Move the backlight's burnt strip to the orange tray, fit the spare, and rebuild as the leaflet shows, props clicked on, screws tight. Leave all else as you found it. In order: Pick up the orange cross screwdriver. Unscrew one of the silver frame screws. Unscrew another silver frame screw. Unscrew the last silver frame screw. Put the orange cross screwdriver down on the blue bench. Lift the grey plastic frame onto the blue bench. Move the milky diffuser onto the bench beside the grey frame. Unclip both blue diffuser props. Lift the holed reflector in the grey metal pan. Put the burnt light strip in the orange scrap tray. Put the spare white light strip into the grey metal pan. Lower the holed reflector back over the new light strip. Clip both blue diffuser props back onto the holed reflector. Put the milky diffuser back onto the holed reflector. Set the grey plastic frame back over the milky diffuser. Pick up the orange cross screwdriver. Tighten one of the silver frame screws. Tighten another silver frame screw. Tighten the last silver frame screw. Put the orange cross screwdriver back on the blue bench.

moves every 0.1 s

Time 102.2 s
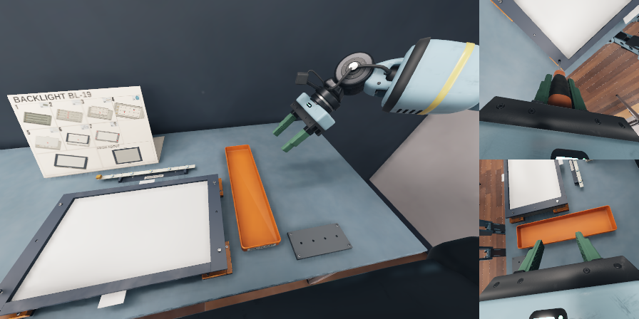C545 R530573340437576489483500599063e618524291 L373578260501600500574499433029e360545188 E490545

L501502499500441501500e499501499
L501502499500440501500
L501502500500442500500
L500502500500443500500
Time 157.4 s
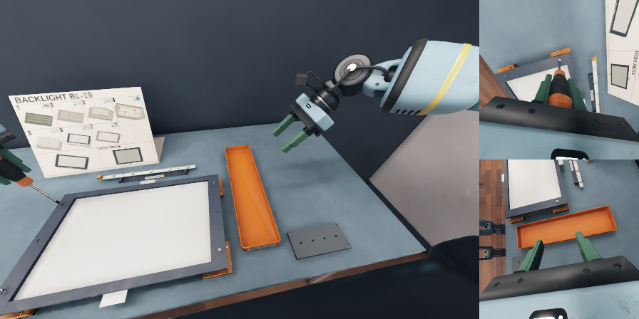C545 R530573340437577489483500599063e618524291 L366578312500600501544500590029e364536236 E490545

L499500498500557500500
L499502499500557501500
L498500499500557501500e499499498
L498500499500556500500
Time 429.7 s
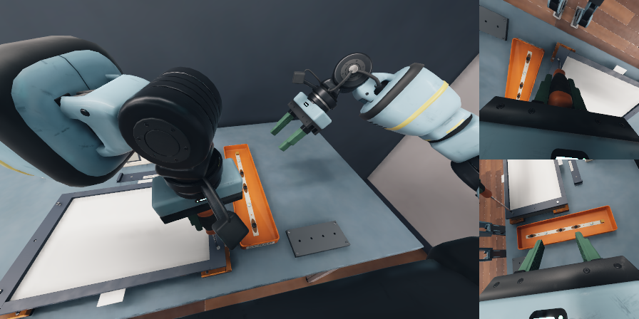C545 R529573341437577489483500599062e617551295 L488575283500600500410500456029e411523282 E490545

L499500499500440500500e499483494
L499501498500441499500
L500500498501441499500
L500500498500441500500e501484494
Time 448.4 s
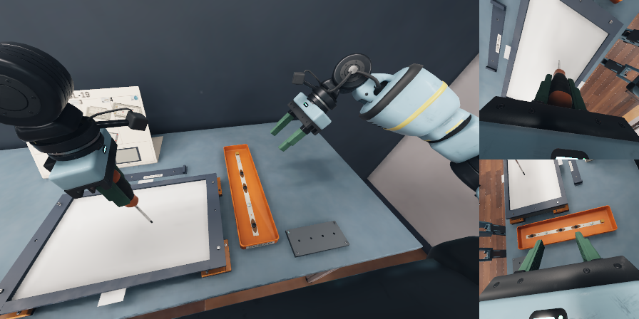C545 R529573341437577489483500599062e617551295 L441573296500600500549500413029e376522255 E490545

L467499509500450500500e487498480
L467499509500451500500e488502482
L467500509500451500500e490503484
L467499509500450500500e491501484
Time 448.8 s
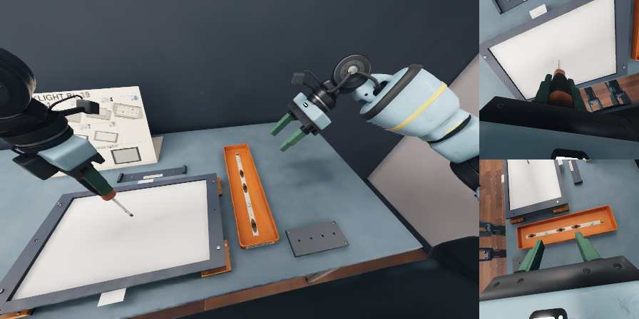C545 R529573341437577489483500599062e617551295 L427572300500600500595500469029e371523247 E490545

L467498509500450500500e492500485
L467499509500450500500
L466500509500450500500
L466500509500450500500
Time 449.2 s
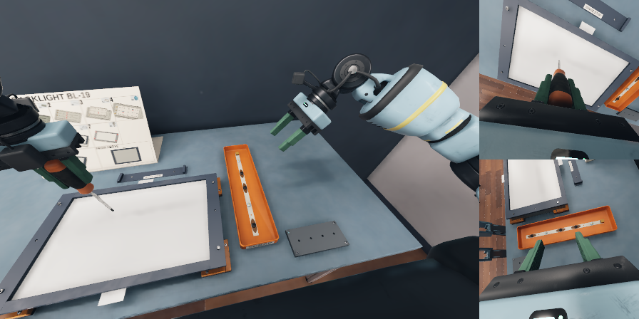C545 R529573341437577489483500599062e617551295 L412572304500600500590500543029e368524241 E490545

L467499509500450500500e496499490
L467499509500450500500
L467498509500450501500
L467499509500451501500
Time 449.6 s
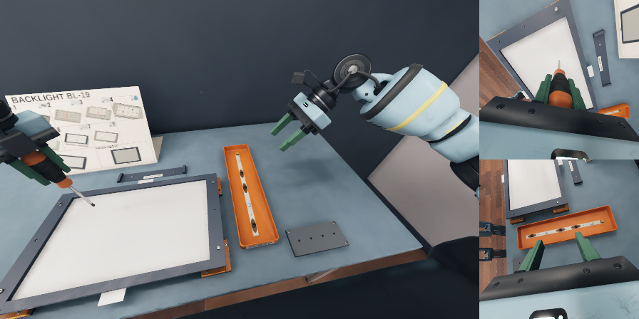C545 R529573341437577489483500599062e617551296 L397572308500600499535500594029e367524238 E490545

L467500509500451500500e499499497
L469500509501450500500e500497498
L472499508501450500500
L476499506500451500500
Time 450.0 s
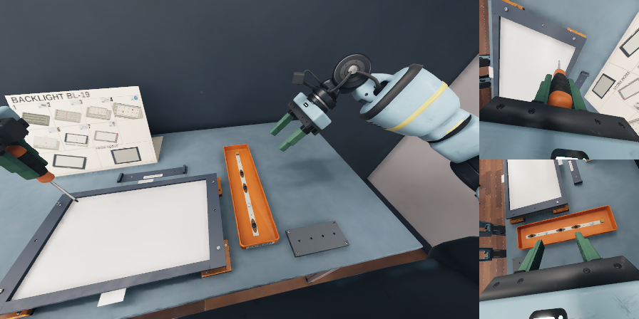C545 R529573341437577489483500599062e617551295 L383572312500600500462500592029e366524237 E490545

L480499506500453500500
L485500505500464501500
L490500503500479501500e501497500
L495499501500491500500
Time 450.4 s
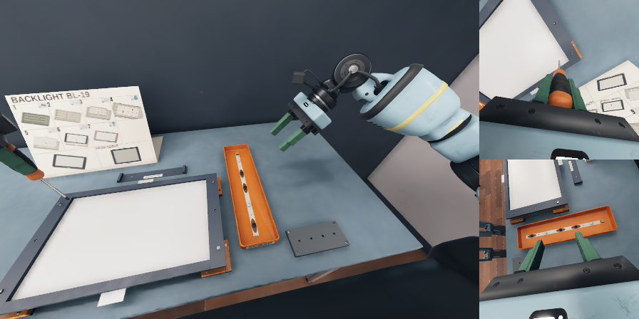C545 R529573341437577489483500599062e617551295 L376572314499600500420500560029e367524238 E490545

hold
hold
L500500500500500500500
hold
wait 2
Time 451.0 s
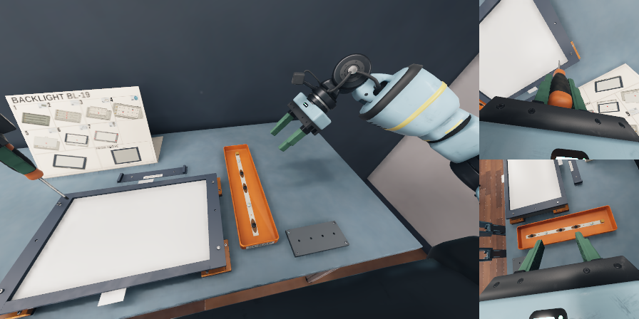C545 R529573341437577489483500599062e617551295 L376572314500600500418500558029e367524238 E490545

L490502500
L480505501
L475506501
L476506501
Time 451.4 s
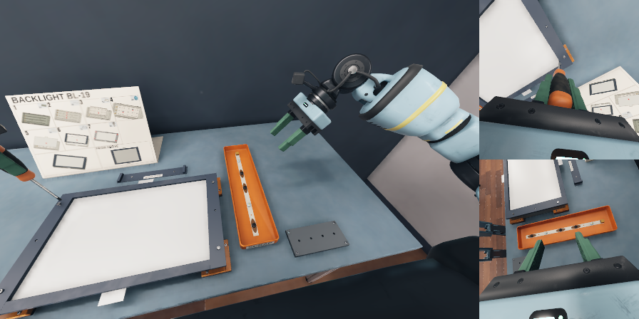C545 R529573341437577489483500599062e617551295 L368574314500600500418500558029e366525237 E490545

L484508499
L492509498
L497508499
L499506499
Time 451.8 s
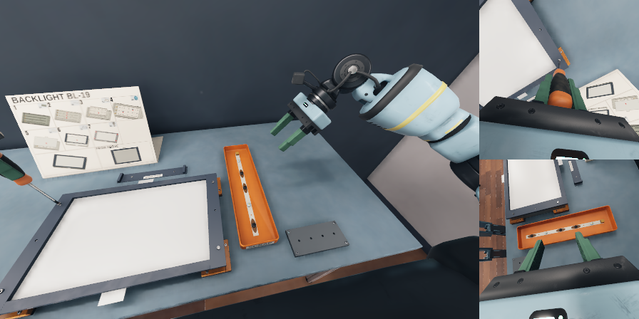C545 R529573341437577489483500599062e617551296 L364577314500600500418500558029e365527237 E490545

L500504500
hold
L500502500
hold
hold
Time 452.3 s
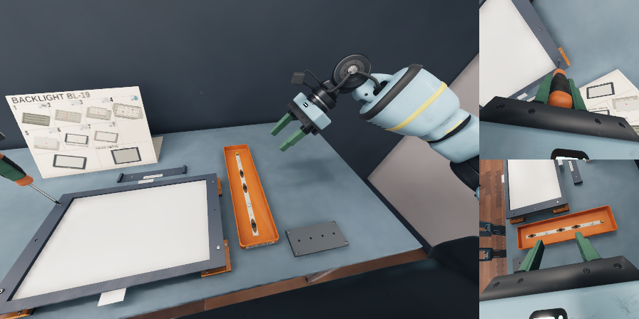C545 R529573341437577489483500599062e617551296 L364578314500600500419500558029e365527237 E490545

L501502499500524500500e500498498
L501502499500549500500
L501503498500559500500
L501503497500560500500
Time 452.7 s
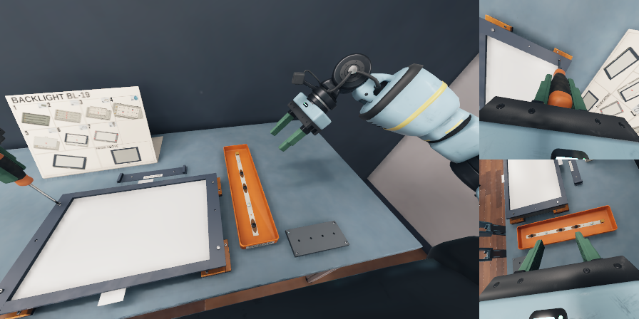C545 R529573341437577489483500599062e617551296 L365578313500600500474500597029e365528236 E490545

L500502496500559500500e498503496
L499503496500558500500e499499498
L498503497499557500500
L497502498499557501500
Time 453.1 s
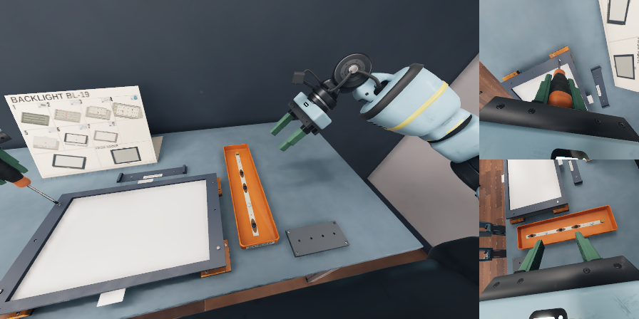C545 R529572340437577489483500599062e617551295 L364577312500600501557499582029e364528234 E490545

L497502498499557501500
L496502499500557501500e500500501
L497502500500556501500e500500501
L497502501500556502500
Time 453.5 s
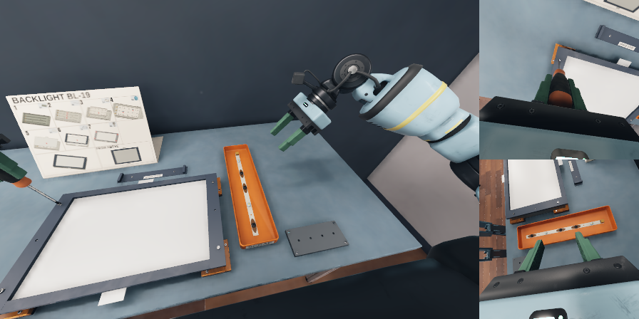C545 R529573341437577489483500599062e617551296 L363578312501600500599499511029e364530235 E490545

L498502502500557502500
L498502502500557501500e501501500
L499502501501557501500
L498502501501556501500
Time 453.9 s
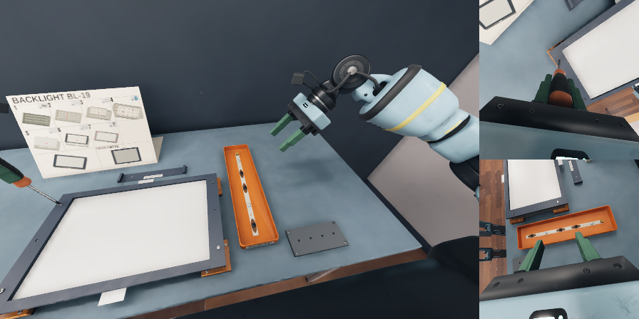C545 R529573341437577489483500599062e617551296 L363578312500600500574500432029e364531236 E490545

L498502501501556501500e500501500
L498502501501557501500
L499502502501557501500e501498502
L499502502500556501500
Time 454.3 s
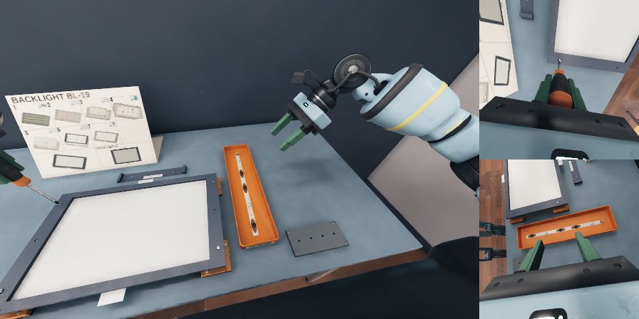C545 R529573341437577489483500599062e617551296 L363578313501600500498500400029e364530236 E490545

L500502502500557501500
L501502502501558501500
L501500502501552501500e500501501
L500496501500530501500
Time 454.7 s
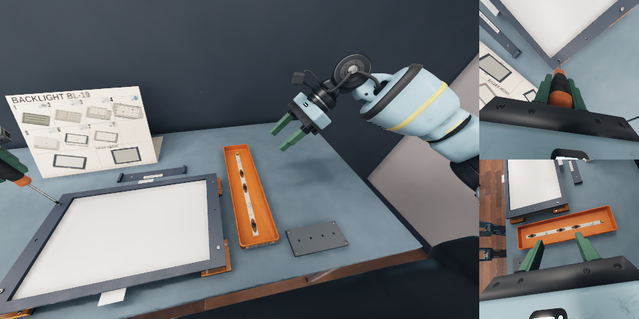C545 R529573341437577489483500599062e617551296 L363578313500600500428500430029e364532237 E490545

L500492501500502500500
L500494500500472500500
L499496498500451500500e500497498
L499499498500443500500e500496497
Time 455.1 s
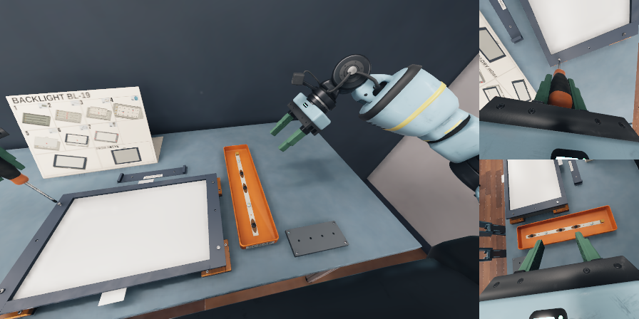C545 R529573341437577489483500599062e617551296 L362576313500600500469500405029e365531237 E490545

L500500498500443500500
L500501498499444499500
L500499498499444499500e500499499
L501500498499443499500
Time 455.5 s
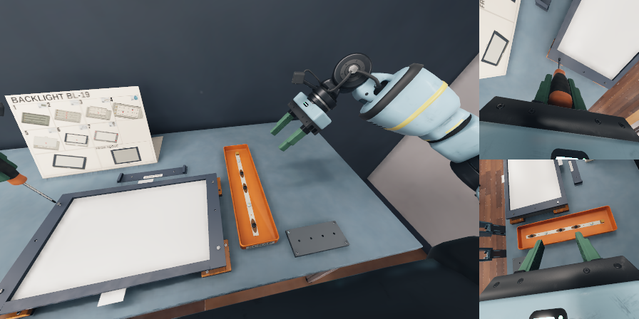C545 R529573341437577489483500599062e617551295 L363576312500600500551500414029e365530236 E490545

L502500499500443500500e500497497
L502501499500444500500
L501500499500444500500
L501500499499443499500e500499498
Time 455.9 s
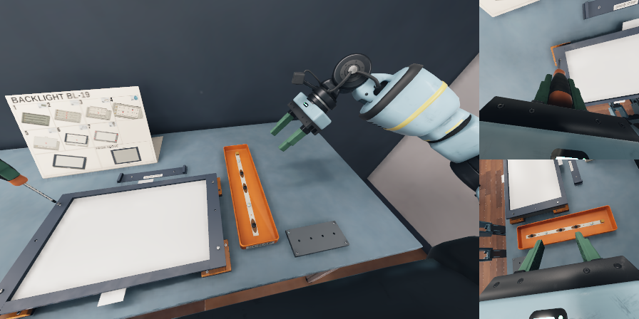C545 R529573341437577489483500599062e617551295 L363576312500600500596500471029e364530235 E490545

L502500499500443499500
L503500500500444500500e501495500
L502502500499444500500
L501499501500443499500
